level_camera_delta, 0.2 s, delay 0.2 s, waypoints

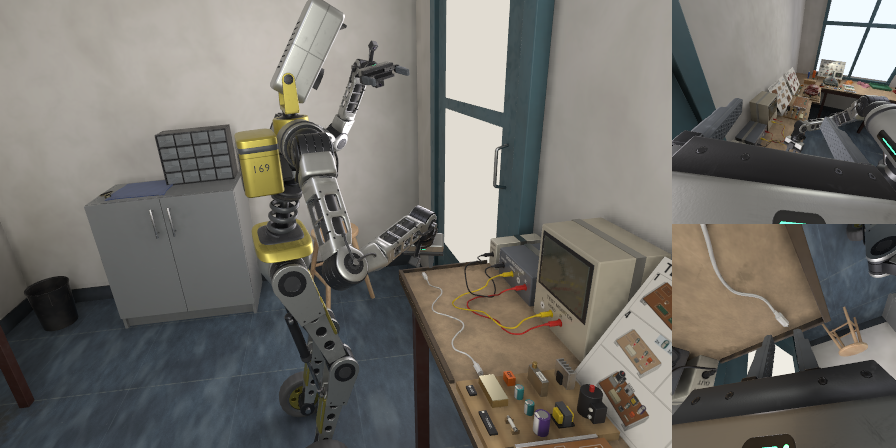R 215 603 1136, 11 87 47, -97 0 23, 28. L 166 79 1422, 36 12 -92, -93 16 -34, 110. Base. Camera 666, -3 37 93, 100 9 0

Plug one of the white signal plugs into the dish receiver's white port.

R504530503500501500500 L500500500 B500500500
